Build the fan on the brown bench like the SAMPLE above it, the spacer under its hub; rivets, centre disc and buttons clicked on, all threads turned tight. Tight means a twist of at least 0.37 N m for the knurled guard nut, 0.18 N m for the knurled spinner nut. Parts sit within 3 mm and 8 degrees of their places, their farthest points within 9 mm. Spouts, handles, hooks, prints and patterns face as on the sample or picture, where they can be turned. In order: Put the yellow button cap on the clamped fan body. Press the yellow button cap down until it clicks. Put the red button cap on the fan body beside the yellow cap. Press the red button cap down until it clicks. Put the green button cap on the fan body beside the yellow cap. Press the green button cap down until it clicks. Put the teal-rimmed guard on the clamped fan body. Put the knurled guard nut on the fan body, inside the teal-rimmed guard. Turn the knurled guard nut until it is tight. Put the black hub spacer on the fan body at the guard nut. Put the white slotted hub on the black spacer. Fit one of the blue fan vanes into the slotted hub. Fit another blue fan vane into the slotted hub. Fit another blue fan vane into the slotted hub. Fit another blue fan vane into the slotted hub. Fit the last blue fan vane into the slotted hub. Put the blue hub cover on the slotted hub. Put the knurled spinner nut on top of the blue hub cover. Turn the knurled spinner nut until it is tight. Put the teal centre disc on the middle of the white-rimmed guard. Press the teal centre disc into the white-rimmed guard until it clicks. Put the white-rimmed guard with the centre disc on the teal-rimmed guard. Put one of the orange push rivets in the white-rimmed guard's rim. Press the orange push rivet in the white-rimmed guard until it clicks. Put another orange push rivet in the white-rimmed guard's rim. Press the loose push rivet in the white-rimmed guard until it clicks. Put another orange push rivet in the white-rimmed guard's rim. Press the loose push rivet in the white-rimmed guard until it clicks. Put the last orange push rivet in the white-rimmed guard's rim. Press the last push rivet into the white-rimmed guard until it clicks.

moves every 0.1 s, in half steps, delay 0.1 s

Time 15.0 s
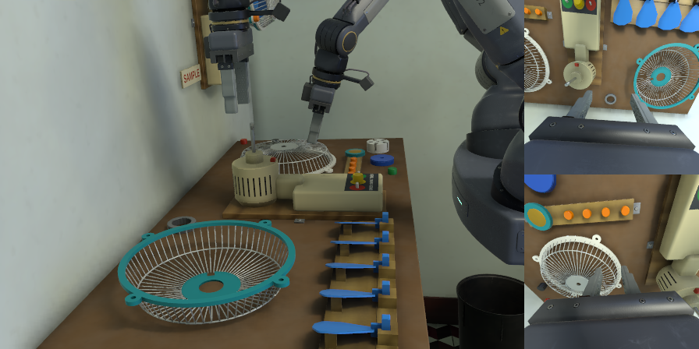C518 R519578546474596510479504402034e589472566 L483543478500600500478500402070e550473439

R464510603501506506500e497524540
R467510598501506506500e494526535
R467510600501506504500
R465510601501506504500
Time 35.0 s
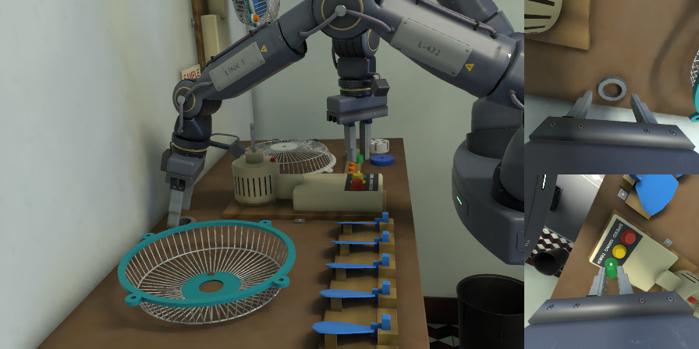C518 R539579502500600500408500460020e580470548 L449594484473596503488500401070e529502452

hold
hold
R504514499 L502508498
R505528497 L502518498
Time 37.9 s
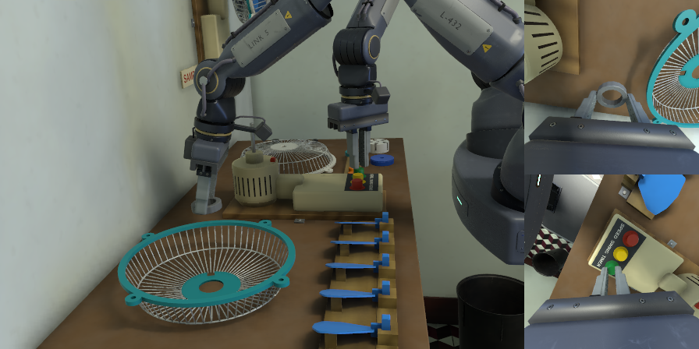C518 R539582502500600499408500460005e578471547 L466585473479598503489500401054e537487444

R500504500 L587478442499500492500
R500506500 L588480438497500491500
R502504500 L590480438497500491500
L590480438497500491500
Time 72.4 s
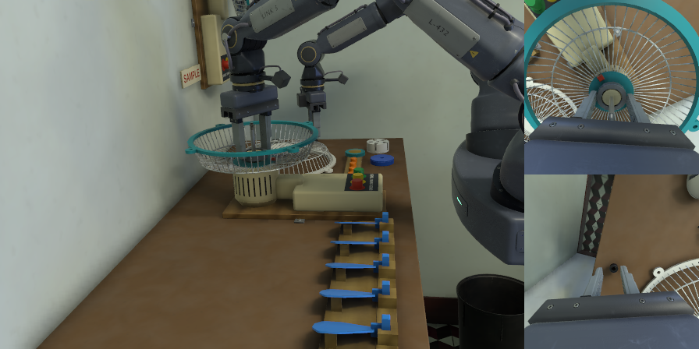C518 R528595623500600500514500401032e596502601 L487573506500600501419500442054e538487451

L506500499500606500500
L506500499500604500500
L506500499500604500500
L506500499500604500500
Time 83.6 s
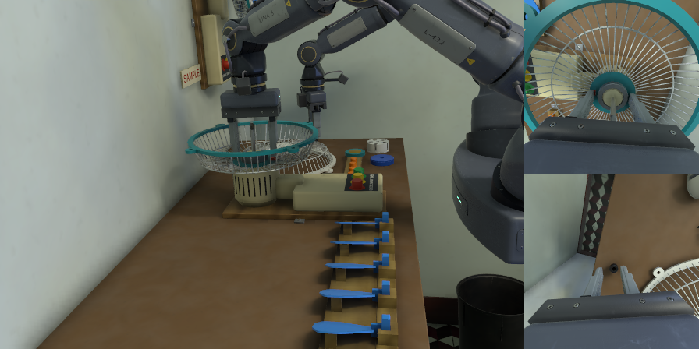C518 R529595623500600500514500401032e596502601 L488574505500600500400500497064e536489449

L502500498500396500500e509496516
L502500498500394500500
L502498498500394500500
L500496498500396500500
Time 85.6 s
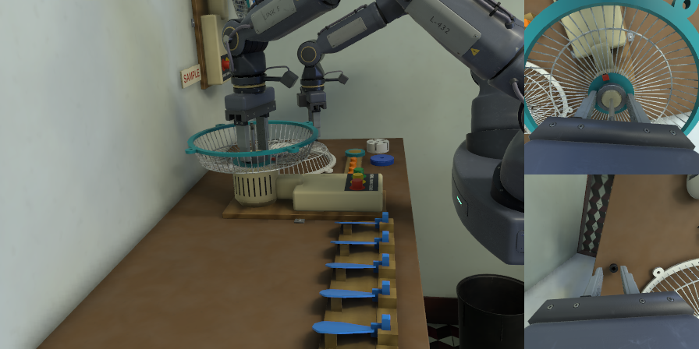C518 R528595623500600500514500401032e596502601 L488574505500600500431499428054e538488451

L504498501500600500500
L504500501500602500500
L504500501500600500500
L506500501502600500500
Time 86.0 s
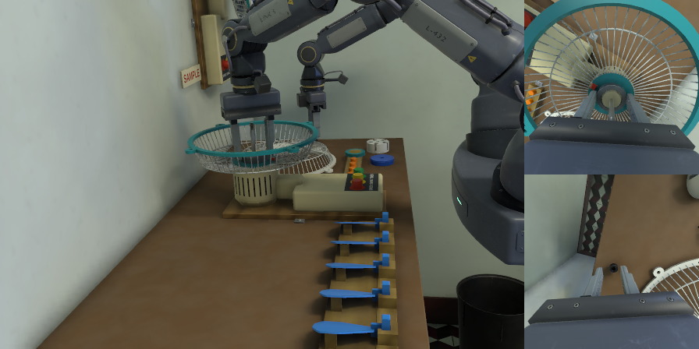C518 R528595623500600500514500401032e596502601 L487574505499600499400499495054e535490448

L506500501502596498500
L506498501500560498500
hold
L504498499500506500500
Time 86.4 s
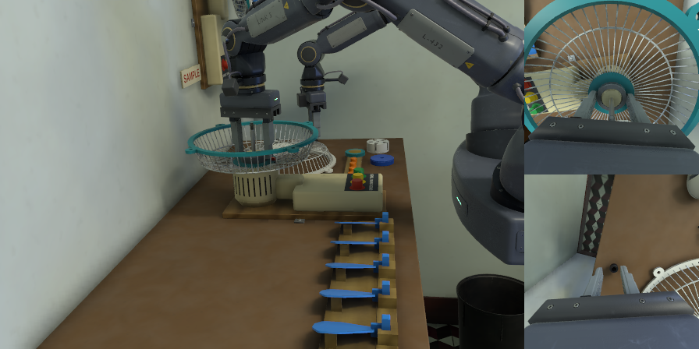C518 R529595623500600500514500401032e596502601 L487574506500600500412500547054e534492446

hold
L505498497500506500490
L505498497500526500500
L505500497500546500500
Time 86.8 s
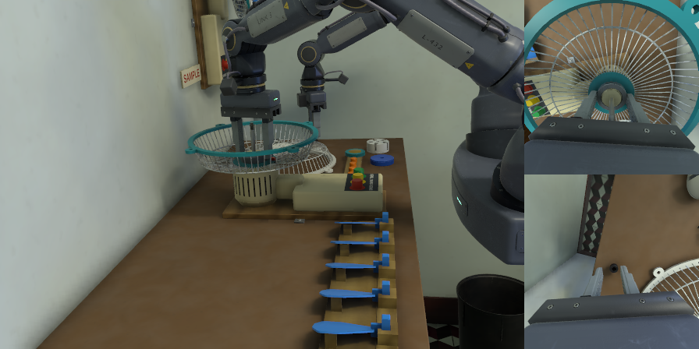C518 R529595623500600500514500401032e596502601 L487574506499600500413499550054e534492446

L505500497500538500500
hold
hold
hold
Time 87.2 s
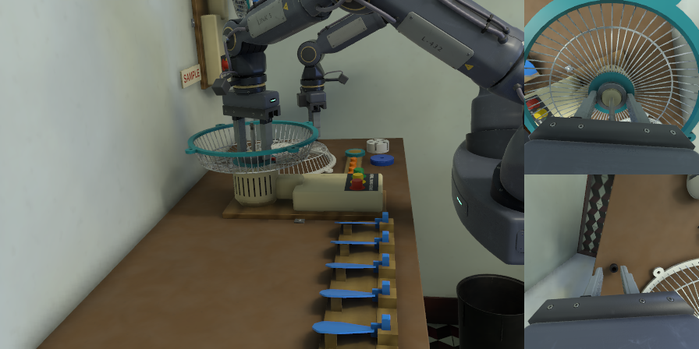C518 R528595623500600500514500401032e596502601 L487574506499600500423499564054e533492445

hold
R501508494 L505500497500508498510
R499516492 L505496497
R499520494 L505482497
R501518496 L503462496
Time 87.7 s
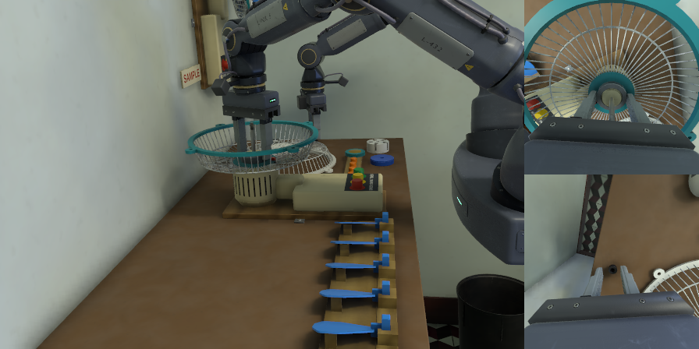C518 R528598622500600500514500401032e595503602 L488573506500600500424500566064e533492445

R503510496 L501448496
R500502498500498500479 L500442498
L502440498
L502436498500500500460e506490499
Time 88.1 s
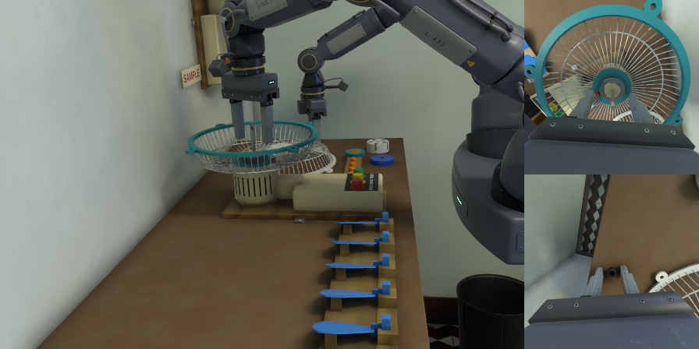C518 R528600622500600500515500401032e595504602 L488564506500600500425500567064e535489444

L503442496500498500460
L501450494500494500460
L505470495500486500500
L510486491500478500463
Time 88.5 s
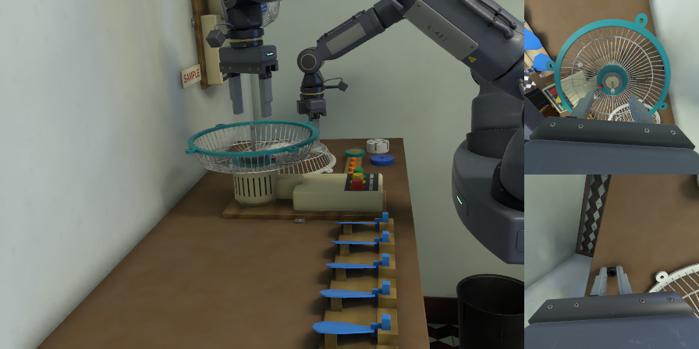C518 R528600622500600500515500401017e595504602 L488551505500600500424500565058e537486444

L517496485500472500500
L524500480500466500500
L531504475500464500500
L535508471500464500500
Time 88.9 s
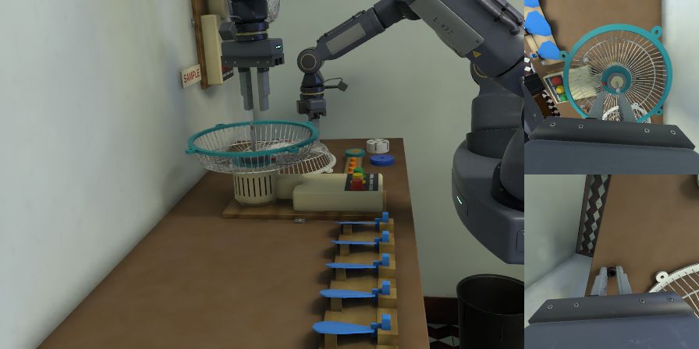C518 R528600622500600500515500401017e595504602 L492550502500600500411500545021e541481440

L537510472500464500500
L537510472500464500500
L535508471500466500500
L535508471500466500500
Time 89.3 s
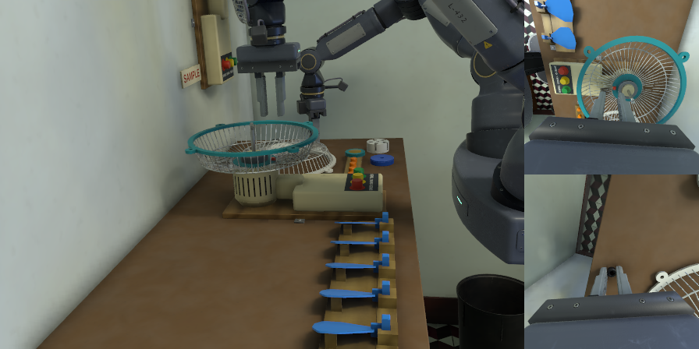C518 R528600622500600500515500401017e595504602 L499552497500600500402500522021e546477436

L536510470500464500500
L538510470500464498500
L537508472500466498500
L535510473500466500500
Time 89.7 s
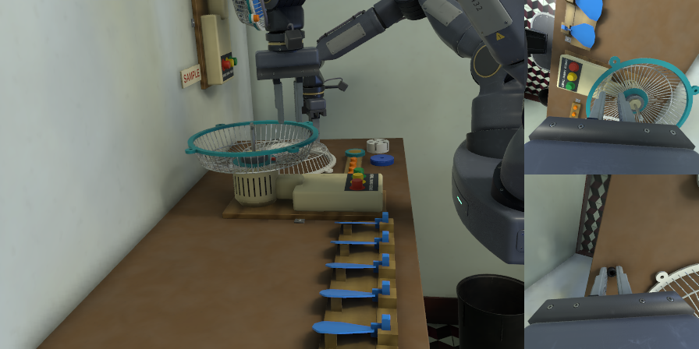C518 R528600622500600500515500401017e595504602 L507555491500600500400500494021e552472431

L537510472500464500500
L538512470500464500500
L535514471500464500500
L535516471500464500500
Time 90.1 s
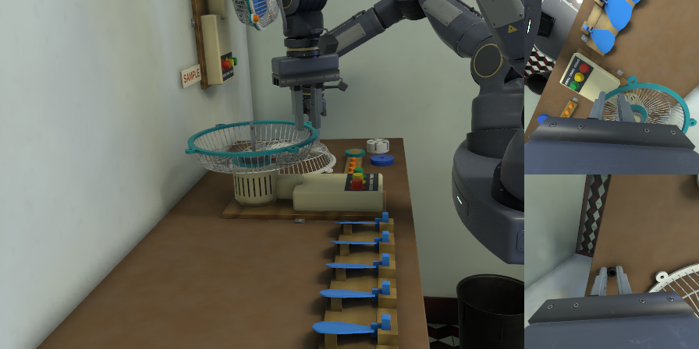C518 R528600622500600500515500401017e595504602 L514557485500600500405500468021e558468427

L536520470500464500500
L536524468500464500500
L536526470500466500500
L534528469500466500500
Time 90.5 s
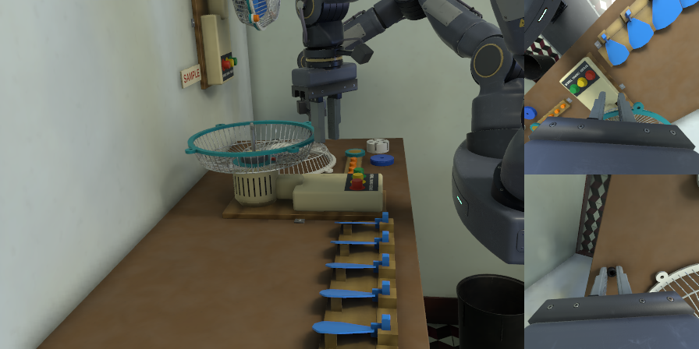C518 R528600622500600500515500401017e595504602 L522562479499600500418500442021e564465424

L534534469500464500500
L534536467500464500500
L534540467500464498500
L534542467502466500500
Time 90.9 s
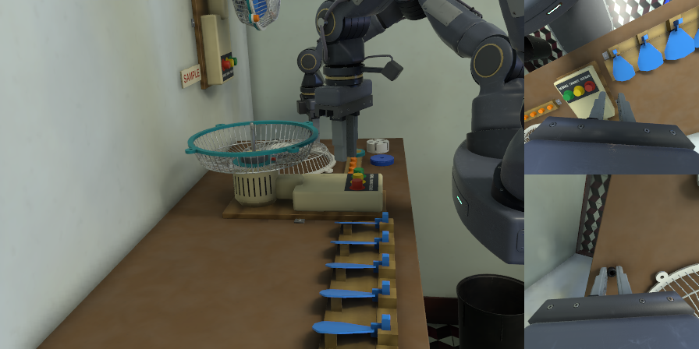C518 R528600622500600500515500401017e595504602 L529569472499600500437499423021e567464422

L534546467500466500500
L534546467500464500500
R502498498 L530544469500466500500
L529540470500468500500
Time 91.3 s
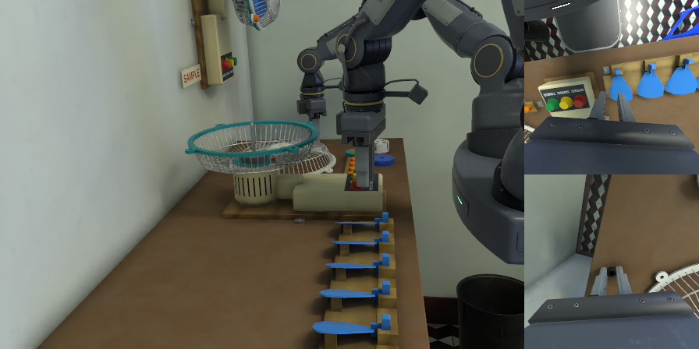C518 R528600622500600500515500401017e595504602 L536580466500600500460500408021e568464422

L522530477500478500500
L515520484500486500500
L508510491500492500500
hold
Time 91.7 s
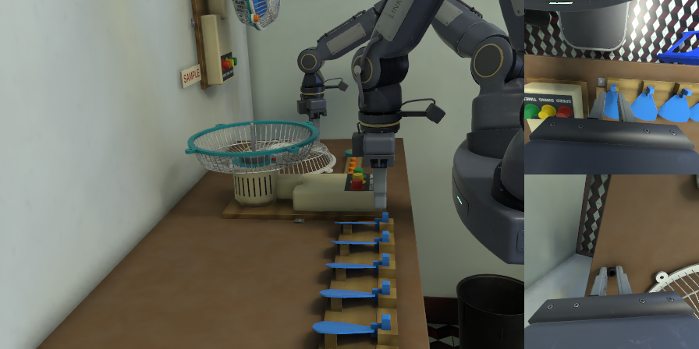C518 R528600622500600500515500401017e595504602 L541587461500600500477500403021e567464423

hold
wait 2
R501496496
R499496494
hold
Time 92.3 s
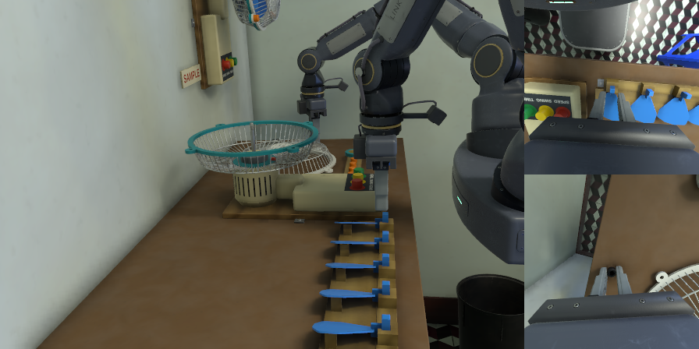C518 R528600622500600500515500401017e595504602 L541587461500600500478500402021e567464424

L502500498
hold
hold
R501480496
R502462490
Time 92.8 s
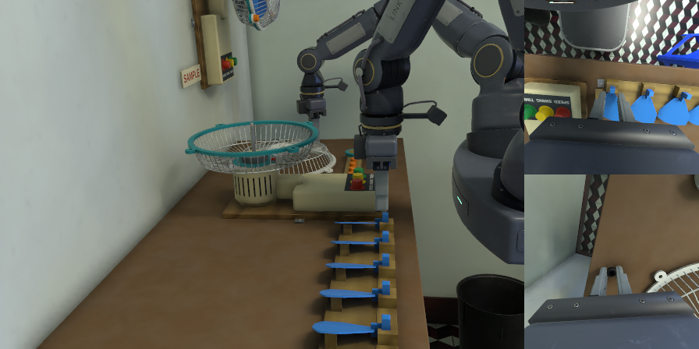C518 R528599621500600500515500401017e595503602 L541587461500600500478500402021e567464424

R500456465
R497458437
R494458416e502462476
R492454401e500462474
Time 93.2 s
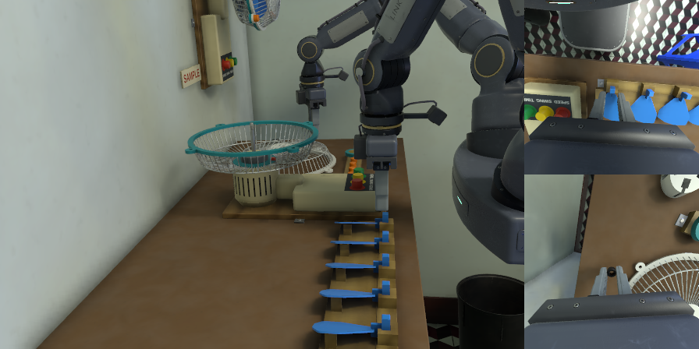C518 R527591612500600500515500401017e596497599 L541587461500600500478500402021e567464424

R493454397e497462469
R491454397e495464469
R491454397
R491456397
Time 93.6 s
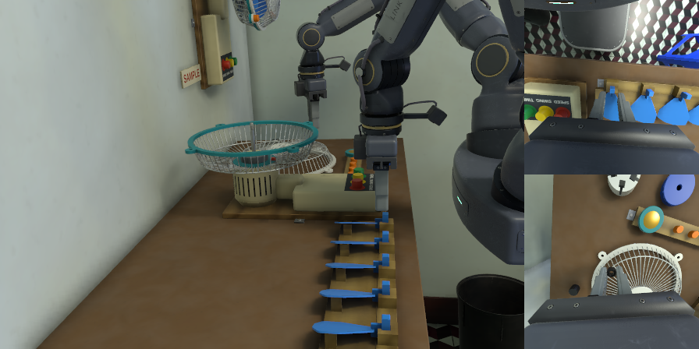C518 R525581590500600500515500401017e596489592 L541587461500600500478500402021e567464424

R488458401
R484458402
R478458403
R472458400e466496474
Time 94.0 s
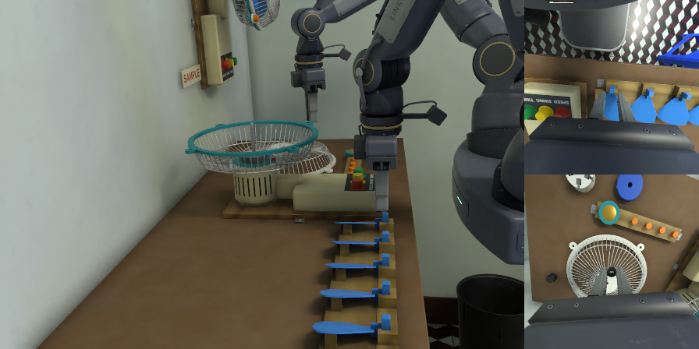C518 R522572568500600500515500401017e593482584 L541587461500600500478500402021e567464424

R466458401e458502475
R460460404e450506469
R455464407
R452466411
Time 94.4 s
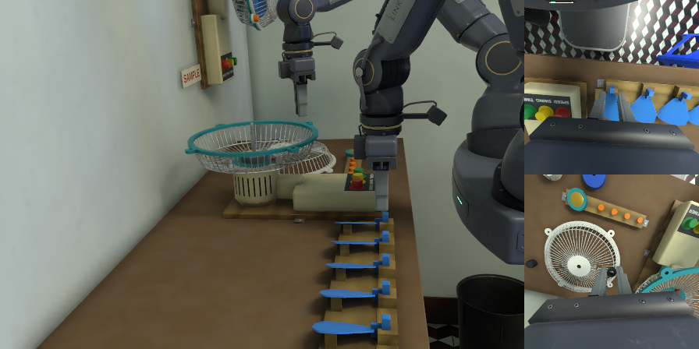C518 R514563546500600500515500401017e584482578 L541587461500600500478500402021e567464424

R450468410
R446470410
R444474411
R442476411e434530436
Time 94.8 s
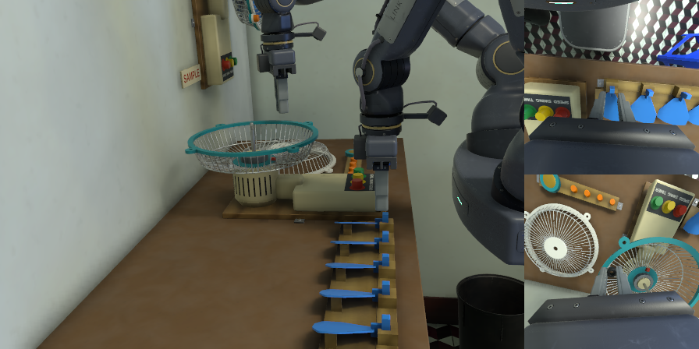C518 R502556526500600500515500401017e571485567 L541587461500600500478500402021e567464424

R443482417e438534433
R448486426e447534430
R461488443
R476492463
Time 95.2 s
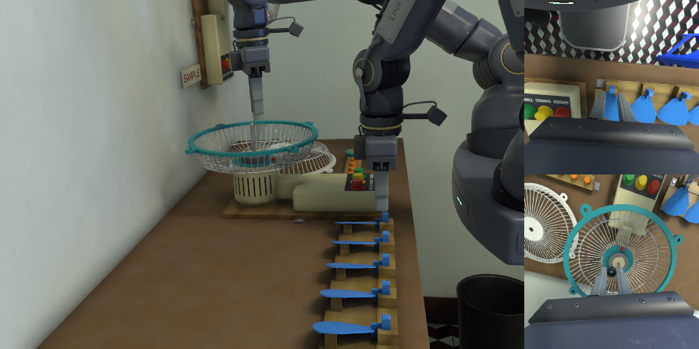C518 R490553509501600500515500401017e557492551 L541587460500600500478500402021e567464424

R489496482
hold
hold
hold
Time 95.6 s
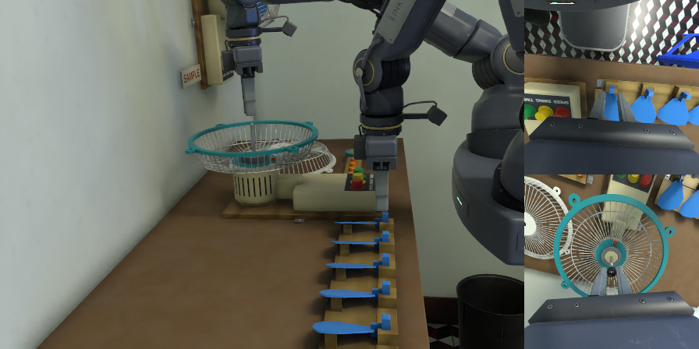C518 R487552505500600500515500401017e554494546 L541587460500600500478500402021e567464424

hold
hold
R502498502
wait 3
R504510501
R504520501
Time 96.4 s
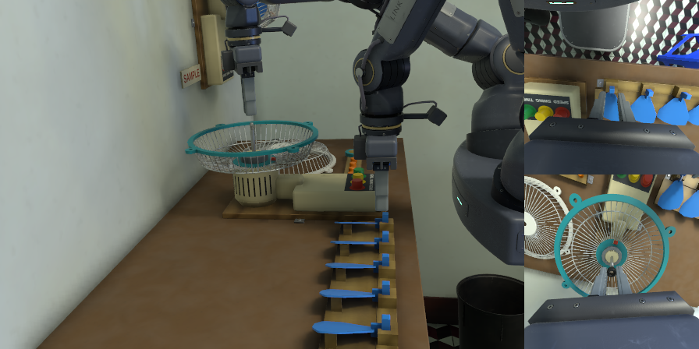C518 R487553506500600500515500401017e554494546 L541587460500600500478500402021e567464424

R504520501
R502516500
R502524500
R502534500
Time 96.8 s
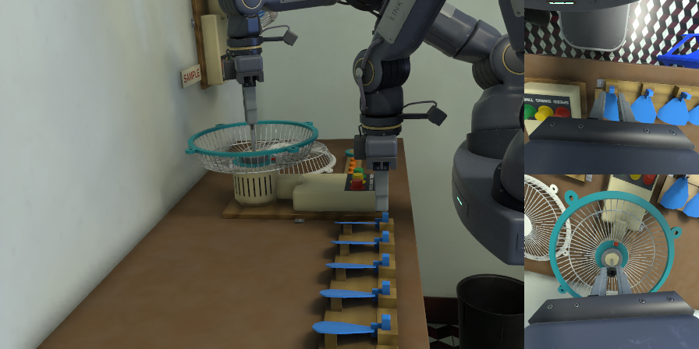C518 R487557506500600500515500401017e554495547 L541587460500600500478500402021e567464424

R502540500
R504542501
R502540500
R502536500
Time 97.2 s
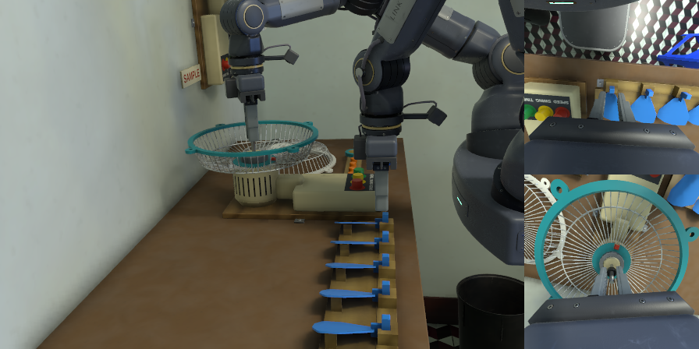C518 R487566506500600500515500401017e553497548 L541587460500600500478500402021e567464424

R502526500
R502514500
hold
hold
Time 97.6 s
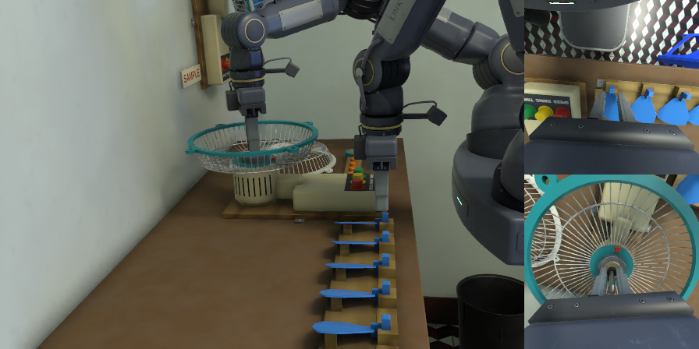C518 R487571506500600500515500401017e552499548 L541587460500600500478500402021e567464424

R502500500500500500518
hold
hold
hold
R502496500
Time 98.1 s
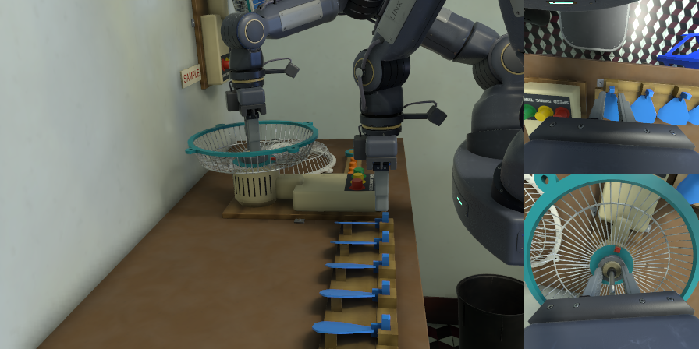C518 R487571506500600500515500401035e552499548 L541587460500600500478500402021e567464424

R502480500
R502462500
R504448501e506490499 L502498500
R502442500
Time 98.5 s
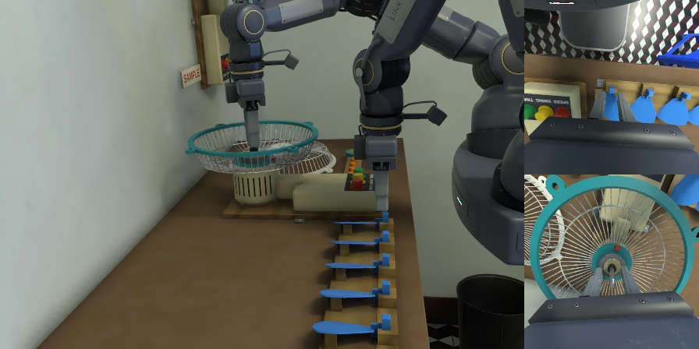C518 R487566506500600500515500401035e552498548 L541587460500600500478500402021e567464424

R502440500
R504440501500500500539
R516448515
R531462532500498500500
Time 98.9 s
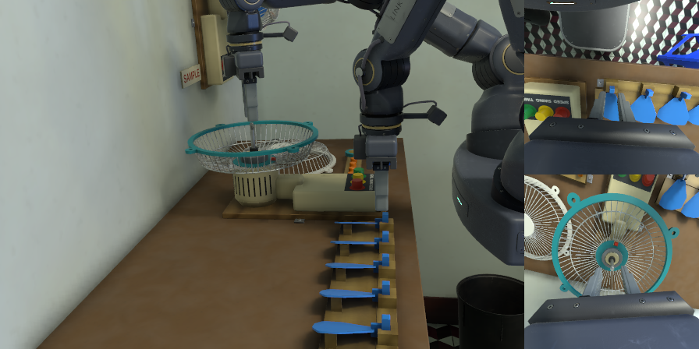C518 R488552507500600500515500401035e556493548 L541587460500600500478500402021e567464423

R549484555
R561506569
R567516580e560472577
R568520578e563476572
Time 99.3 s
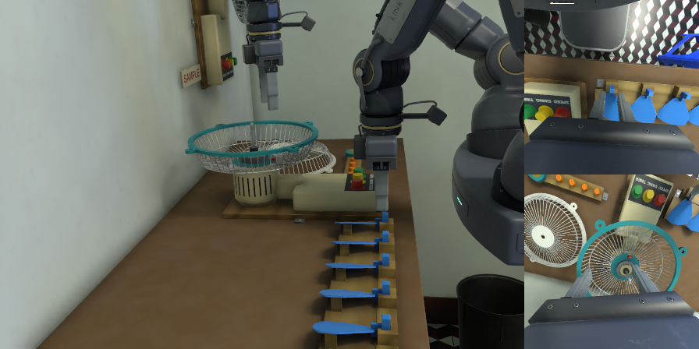C518 R501552521500600500516500401074e567485562 L541587461500600500478500402021e567464423

R568526576e565476560
R570530575500498500500e568478552
R569534571
R570536569
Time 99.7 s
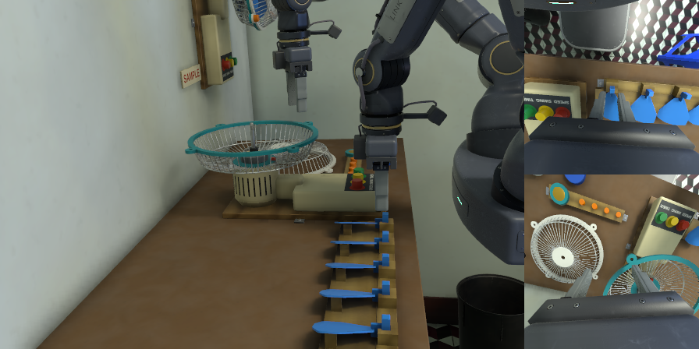C518 R516559538499600500517500401074e583480574 L541587461500600500478500402021e567464424

R568538568
R568540566
R570542569
R568540566
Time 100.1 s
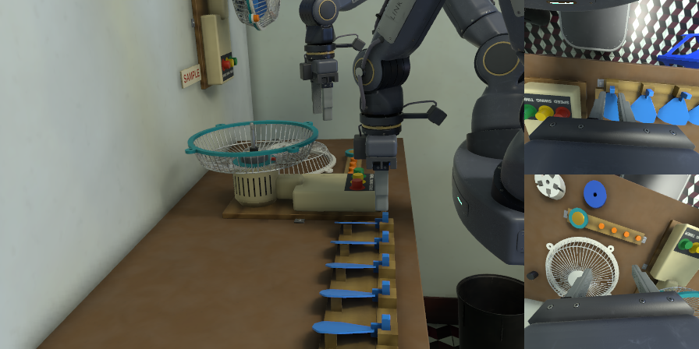C518 R529567551499600500517500401074e594477578 L541587461500600500478500402021e567464424

R568542566
R571542569e551494513
R571542569
R570542569
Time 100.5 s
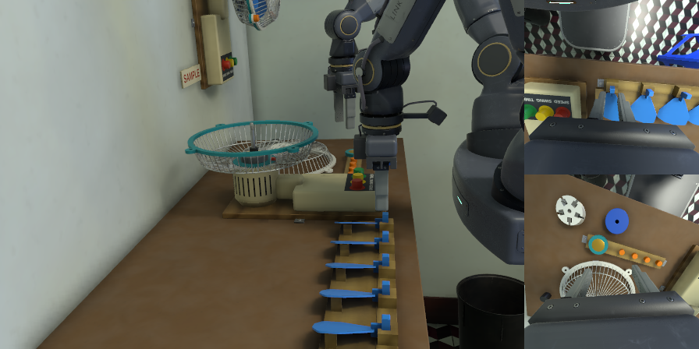C518 R544576566500600499517499401074e606474581 L541587461500600500478500402021e567464424

R570542569
R568540566
R566538564
R557534556
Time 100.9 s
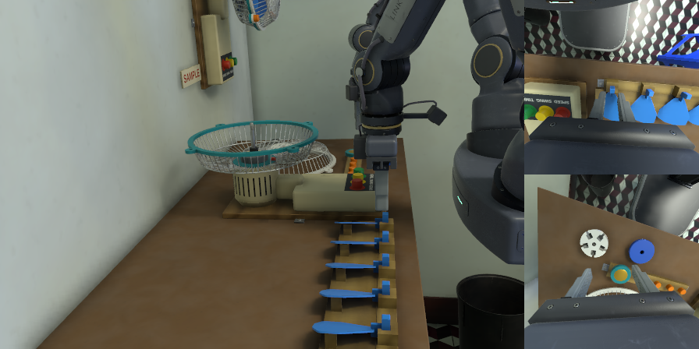C518 R560587583500600499517499401074e616473582 L541587461500600500478500402021e567464424

R546526542
R530516527
R516506513
R504500503
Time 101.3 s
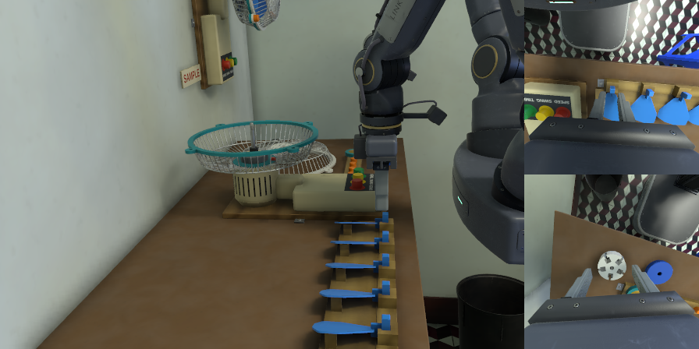C518 R567591590500600499517499401074e619474583 L541587461500600500478500402021e567464424

hold
hold
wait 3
R501498496
hold
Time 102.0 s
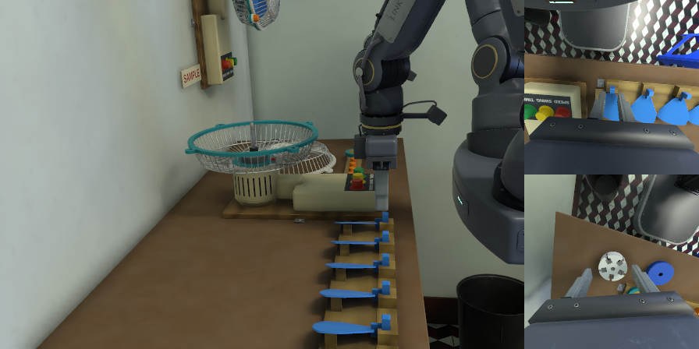C518 R567591590500600500517500401074e619474583 L541587461500600500478500402021e567464424

hold
hold
R500514498
R501528496
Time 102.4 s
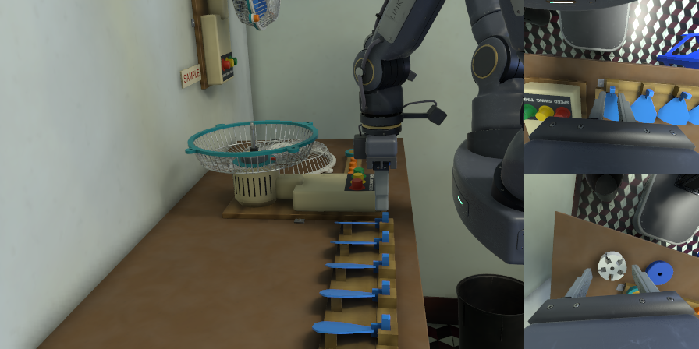C518 R567593590500600500517500401074e618475584 L541587461500600500478500402021e567464424

R501532496
R501528496502498500500e488520522
R502516498e494514513
hold
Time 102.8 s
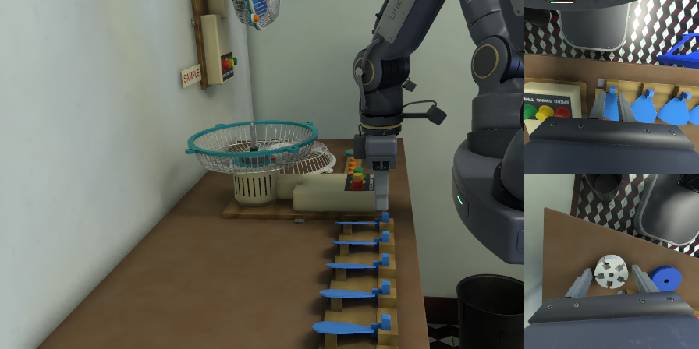C518 R567598590500600500517500402074e616478587 L541587461500600500478500402021e567464424

R500498498
hold
R500498498500500500478
hold
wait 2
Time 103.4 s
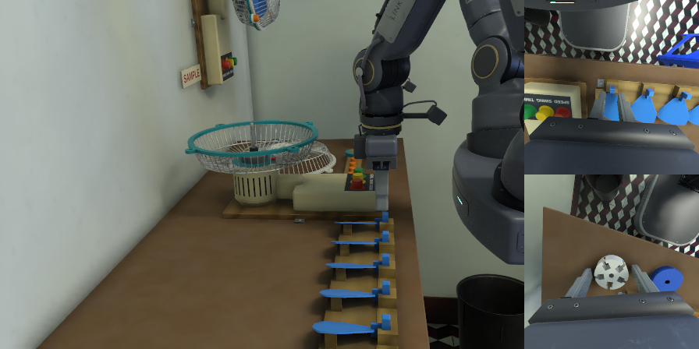C518 R567599590500600500517500402074e615478588 L541587461500600500478500402021e567464424

hold
hold
hold
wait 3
R500480498
